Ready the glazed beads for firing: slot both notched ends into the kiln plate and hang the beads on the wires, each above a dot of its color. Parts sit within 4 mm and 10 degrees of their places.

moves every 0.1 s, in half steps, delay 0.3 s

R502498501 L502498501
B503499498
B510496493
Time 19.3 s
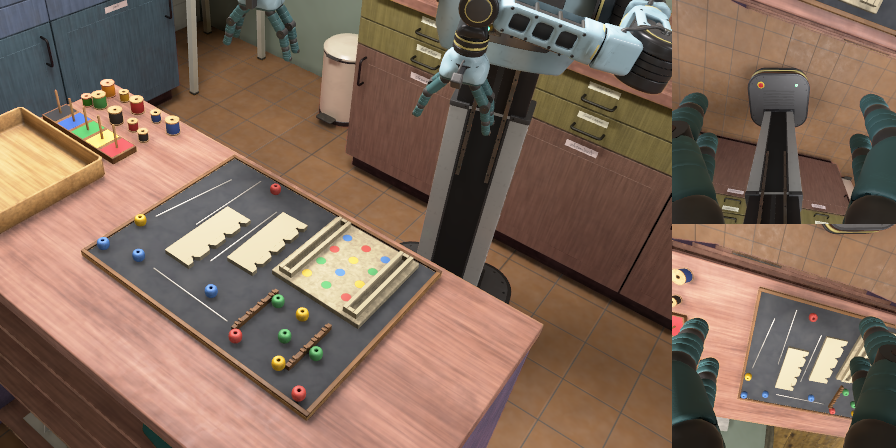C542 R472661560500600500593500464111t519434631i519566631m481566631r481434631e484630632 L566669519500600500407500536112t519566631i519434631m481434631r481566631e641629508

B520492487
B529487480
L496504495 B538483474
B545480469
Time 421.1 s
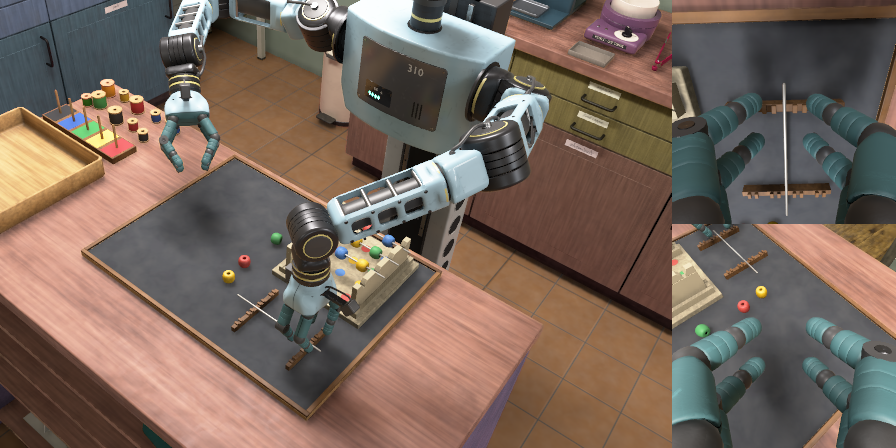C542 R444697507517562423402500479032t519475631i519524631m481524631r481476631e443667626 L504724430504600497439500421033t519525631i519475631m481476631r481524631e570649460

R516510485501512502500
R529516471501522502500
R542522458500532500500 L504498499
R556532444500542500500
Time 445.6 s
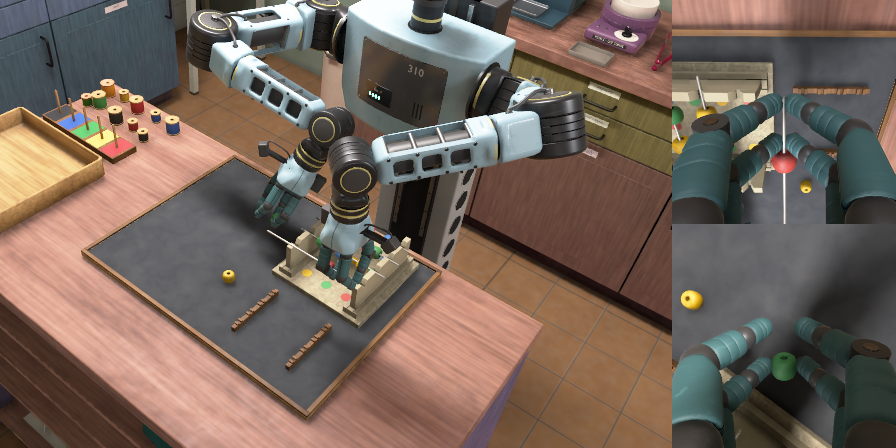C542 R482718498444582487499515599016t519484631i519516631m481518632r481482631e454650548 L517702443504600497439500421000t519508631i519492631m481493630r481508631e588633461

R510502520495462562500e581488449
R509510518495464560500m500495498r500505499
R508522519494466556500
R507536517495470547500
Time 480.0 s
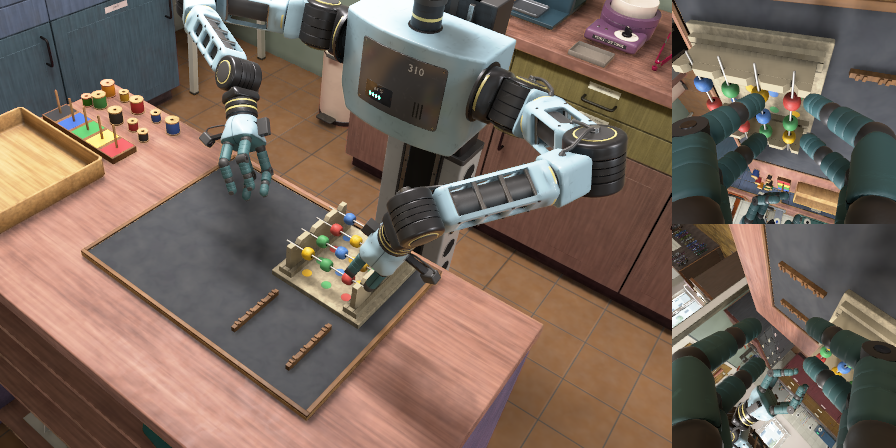C542 R473695487515556418544570556032t519475631i519524631m481524631r481476631e435658603 L525702451484589543441526423029t519522631i519478631m481478631r481522631e604645456

L432532560499500502500
L452534543
L473536529
R502498501 L490534515
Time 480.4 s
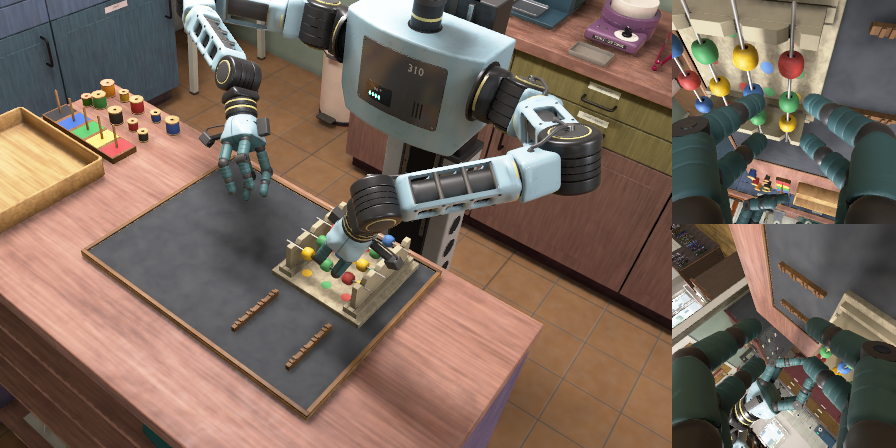C542 R472695487515556418544570556032t519475631i519524631m481524631r481476631e435658603 L511707462484589542441525423029t519522631i519478631m481478631r481522631e593645456

L498528509
L504520505
L503514503
hold
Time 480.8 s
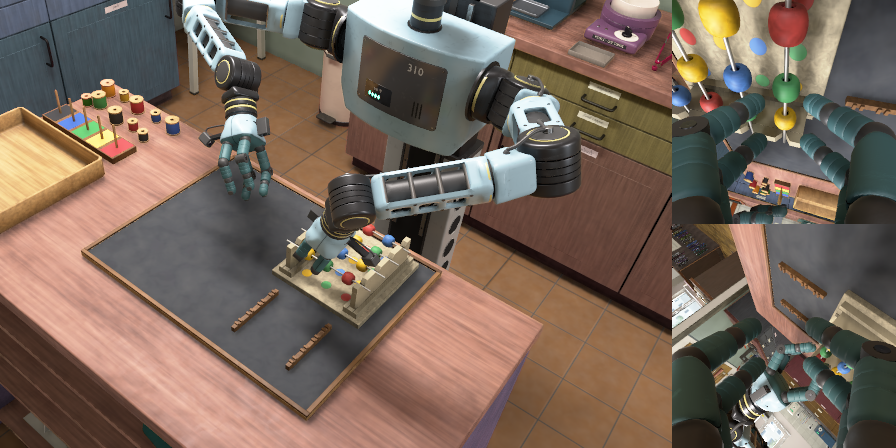C542 R472695488515556418544570556032t519475631i519524631m481524631r481476631e435658603 L506712466483589542441525423029t519522631i519478631m481478631r481522631e590647456

hold
hold
hold
Lt500494499i500505500m500504500r500496500
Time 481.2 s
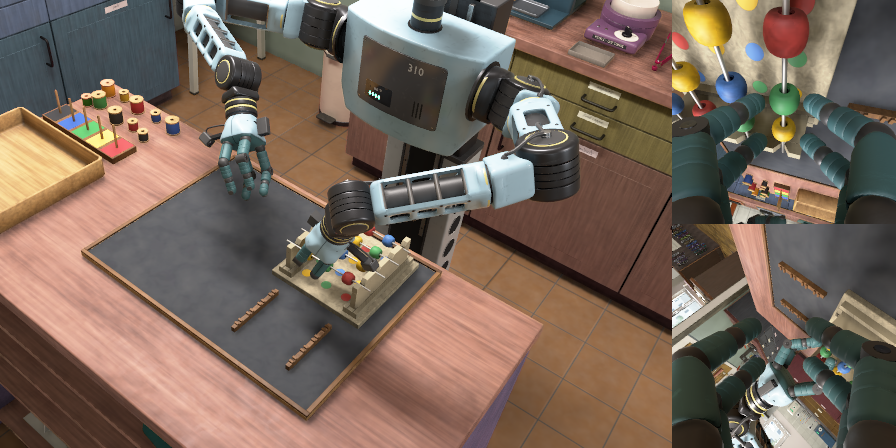C542 R472695488515556418544570556032t519475631i519524631m481524631r481476631e435658603 L506715467483589542441525423029t519522631i519478631m481478631r481522631e589648455

L502498501498502501500
Lt500496500m500504500
Lt500499500
L504500499500500500500t500497499i500506498m500505499r500495499
hold
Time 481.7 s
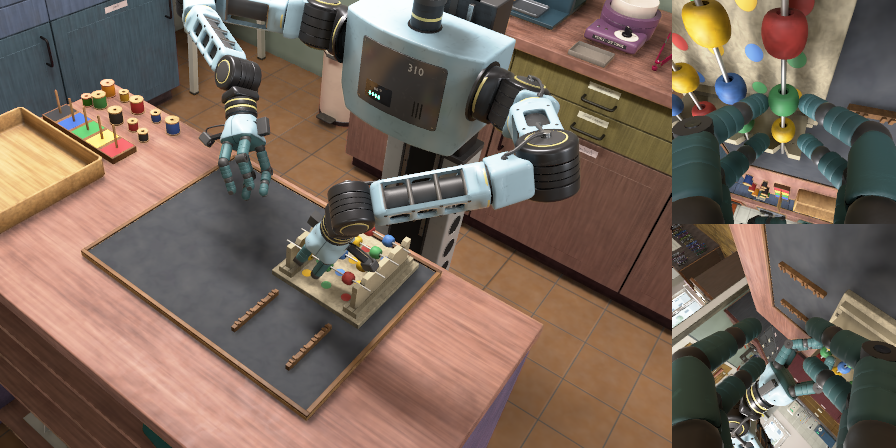C542 R472695487515556418544570556032t519475631i519524631m481524631r481476631e435658603 L506715467483590541440524423021t519518631i519481631m481481631r481519631e589648455

L506500498t500495499i500507498m500505499r500495499
L506498498m500504499
hold
hold
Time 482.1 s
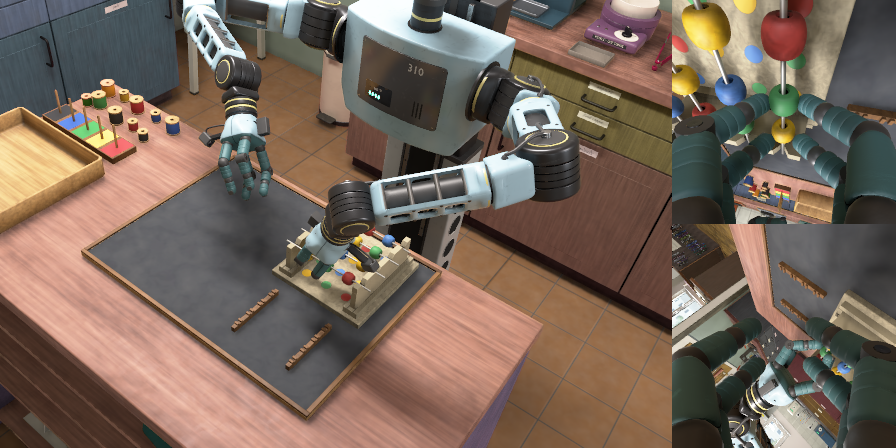C542 R472695488515556418544570556032t519475631i519524631m481524631r481476631e435658603 L506715466483589541440524423019t519517631i519482631m481485630r481515630e590648455

Lt500497499i500506499m500499500
L502500501t500498499i500504499m500498500r500502500
Li500503499m500497501r500503501
Lt500498500m500497501
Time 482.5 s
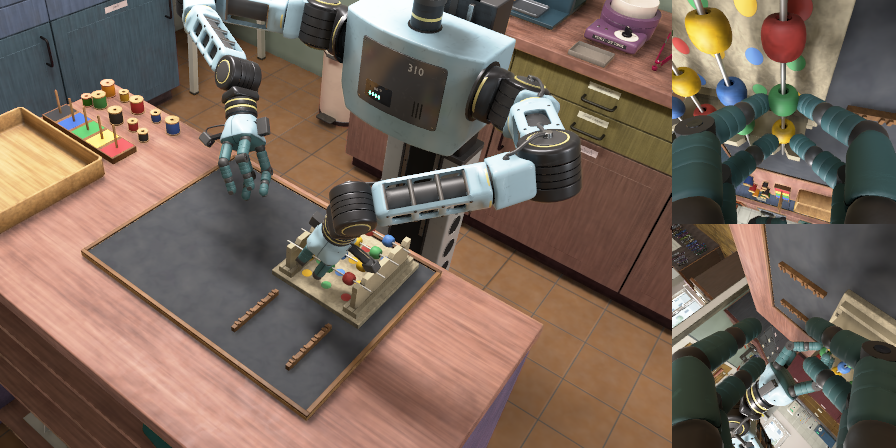C542 R472695487515556418544570556032t519475631i519524631m481524631r481476631e435658603 L507715466483589541440524423018t519517631i519482631m481488629r481513630e590648455

Lt500497499i500505498m500501500r500499500
Lt500496499i500507498
Lt500498499i500503499m500501499r500499499
Lt500501500i500499500m500499500r500501500
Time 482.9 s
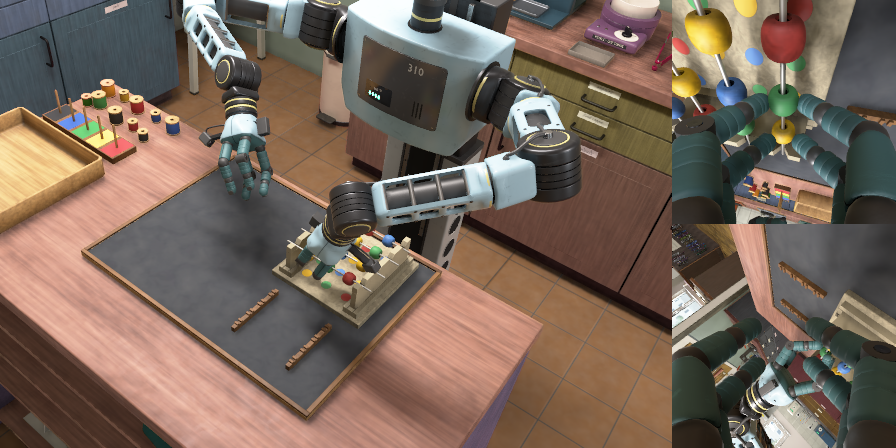C542 R472695488515556418544570556032t519475631i519524631m481524631r481476631e435658603 L507715466483589541440524423019t519517631i519482631m481485630r481515630e590648455

Lt500503500i500497500m500496500r500504500
Lt500504500i500495500m500494501r500506501
L502496501t500504500
L500490500i500498500m500496501r500504501
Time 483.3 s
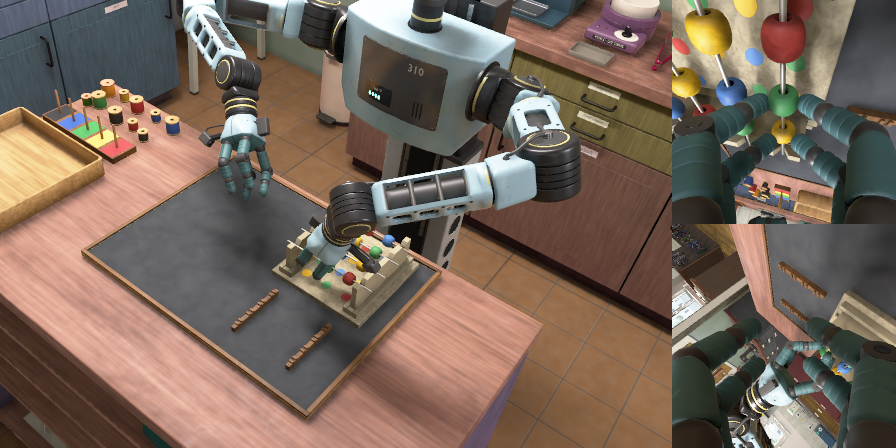C542 R472695488515556418544570556032t519475631i519524631m481524631r481476631e435658603 L507715466483589541440524423021t519518631i519481631m481485630r481515630e590648455

L502480499m500496501r500503501
L501468498r500503500e499484504
L508460491r500502500e504480505
L520454482
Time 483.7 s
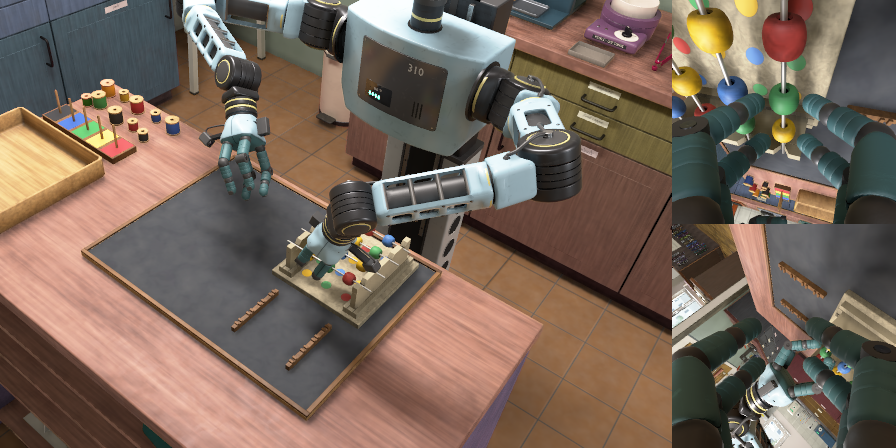C542 R472695487515556418544570556032t519475631i519524631m481524631r481476631e435658603 L507715466483589541440524423028t519522631i519477631m481481631r481520631e590648455

L535454471m500499500
L549456463
L551464462
L545472468
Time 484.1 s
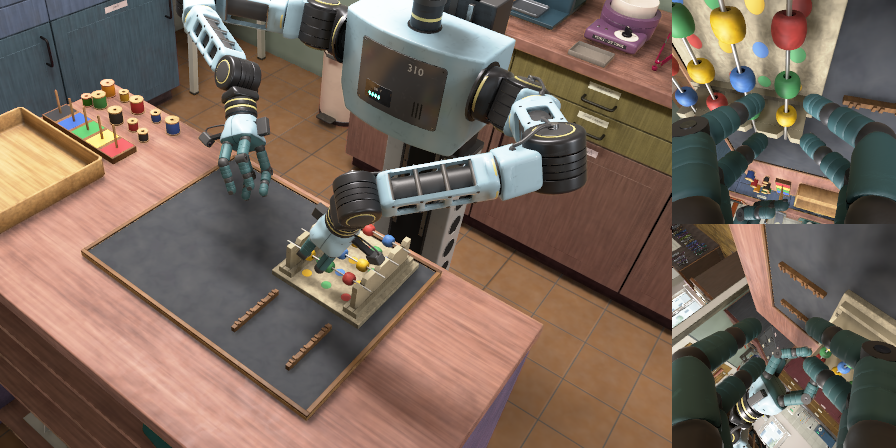C542 R472695488515556418544570556032t519475631i519524631m481524631r481476631e435658603 L509707463483590541440524423029t519522631i519477631m481478631r481522631e593644456

L530482481
L516490491
hold
hold
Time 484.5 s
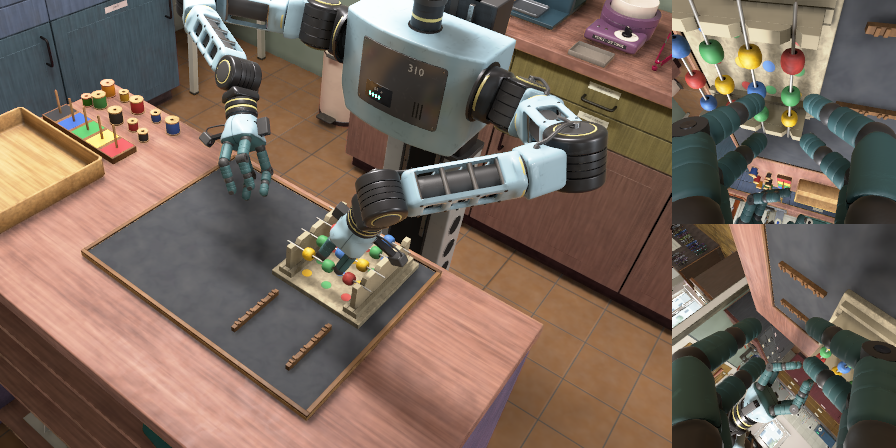C542 R472695487515556418544570556032t519475631i519524631m481524631r481476631e435658603 L517702457483589541440524423029t519522631i519477631m481478631r481522631e599644456

hold
R499496504t500494500i500506500m500506500r500494500 L504496499t500506500i500494500m500494500r500507500
R496492507t500482500i500518500m500518500r500482500 L507492496t500518500i500482500m500482500r500518500
R489486512t500473500i500528500m500528500r500472500 L514486492t500529500i500471500m500471500r500529500
R484480515 L520480490t500524500i500475500m500475500r500525500
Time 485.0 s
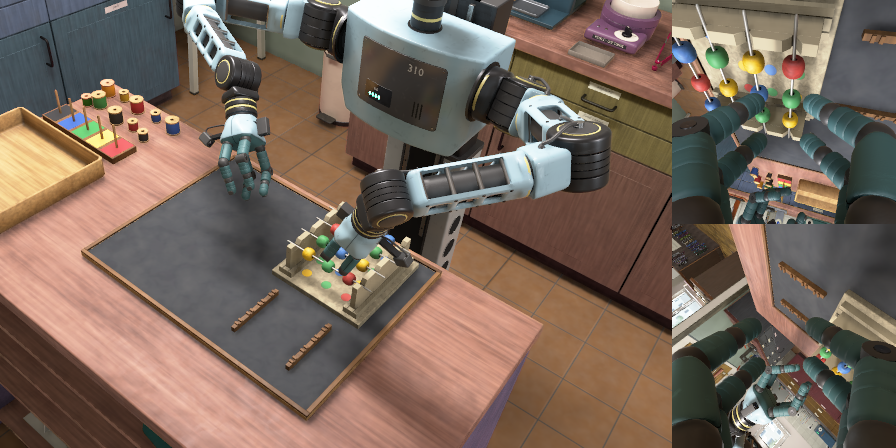C542 R472695488515556418544570556034t519474631i519525631m481525631r481475631e435658603 L517702457483589541440524423031t519523631i519477631m481477631r481523631e600644456

R478472519 L525474484
R474468524 L530468481
R471462527 L534462475
R465460529t500499500 L538460474
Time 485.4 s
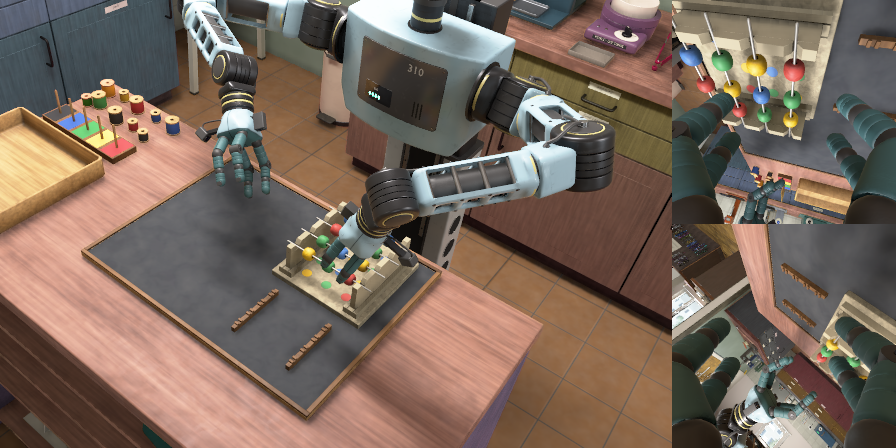C542 R470692490515556418544570556086t519448631i519551631m481551632r481450631e436658607 L520699455483589541440524423086t519551631i519450632m481450632r481550631e602643457

R465460529 L538460474
R466462527 L536462475
R472468525 L531468478
R477472519 L526472482
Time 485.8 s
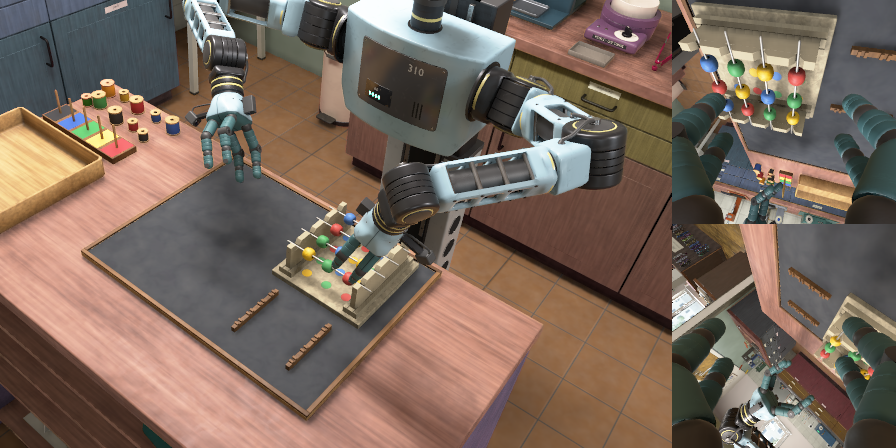C542 R464686494515555418544571556089t519447631i519553631m481553631r481447631e438658614 L526692450483589541440524423089t519553631i519447631m481448631r481552631e606642457

R484480515 L519480488
R489484512 L514484492
hold
hold
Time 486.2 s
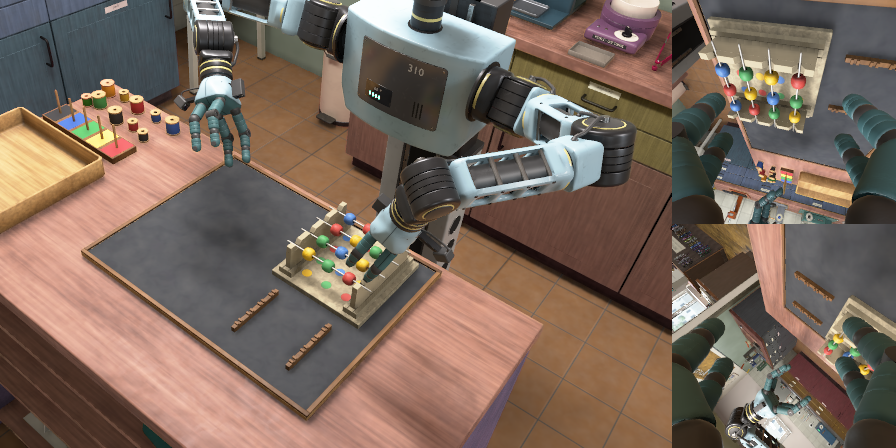C542 R459681498515556418544570556089t519447631i519553631m481553631r481447631e439658618 L530688447483589541440524423089t519553631i519447631m481448631r481552631e609642458

hold
hold
hold
hold
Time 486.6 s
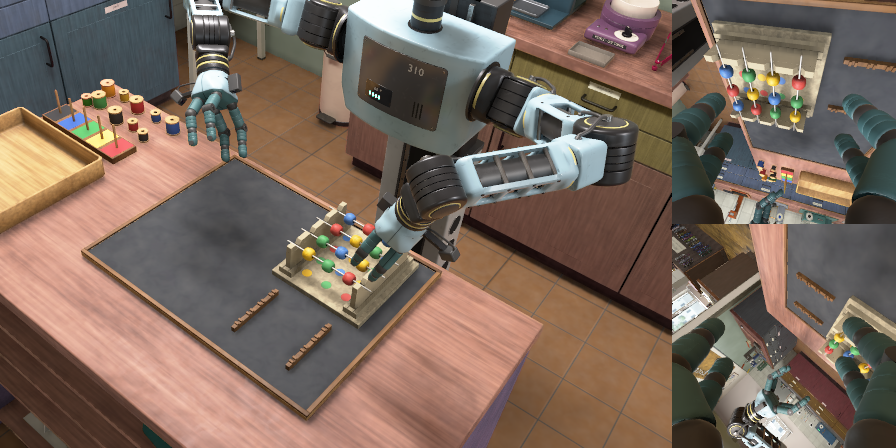C542 R459680498515556418544570556089t519447631i519553631m481553631r481447631e439658619 L531687446483589541440524423089t519553631i519447631m481448631r481552631e609642458

R502500501
hold
hold
hold
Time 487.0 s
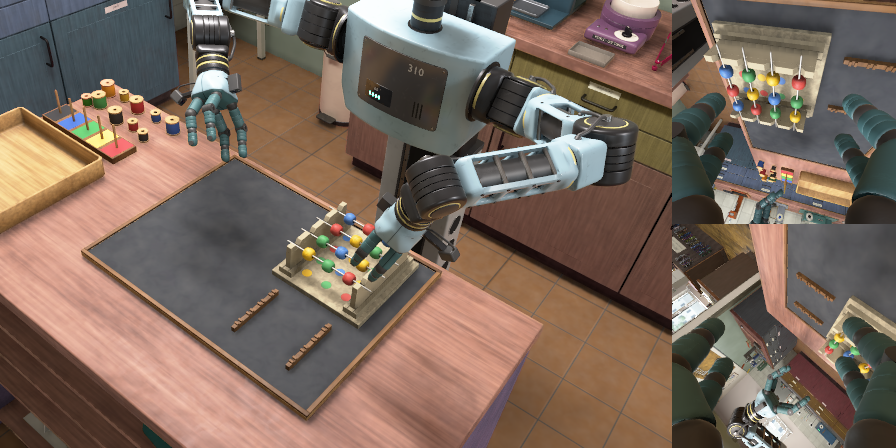C542 R459680498515556418544570556089t519447631i519553631m481553631r481447631e439658619 L531687446483589541440524423089t519553631i519447631m481448631r481552631e609642458

hold
R502498501
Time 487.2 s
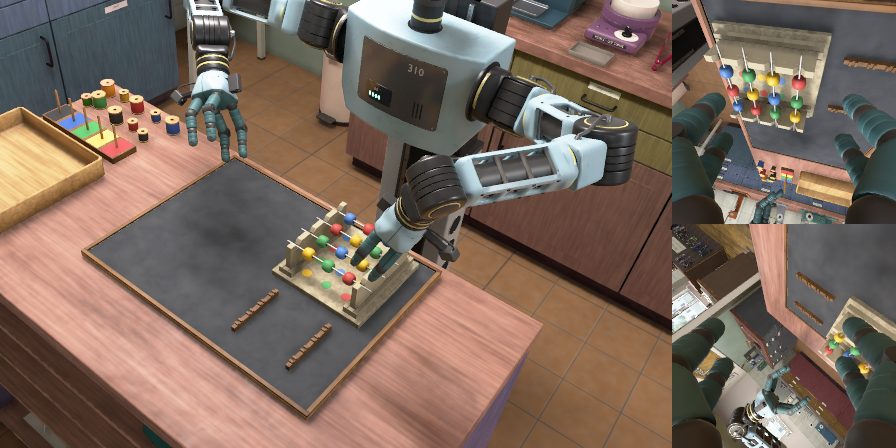C542 R459680498515556418544570556089t519447631i519553631m481553631r481447631e439658619 L531687446483589541440524423089t519553631i519447631m481448631r481552631e609642458

done
